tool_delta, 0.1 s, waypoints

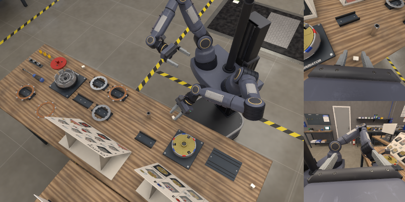R 105 1046 961, 77 7 -63, -63 -9 -77, 110. L 46 1265 719, -63 72 -29, -41 1 91, 43. Base. Camera 1329, -6 84 55, 100 7 0

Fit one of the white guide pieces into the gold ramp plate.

R500500500500500500500 L494507505500500500500 B500500500
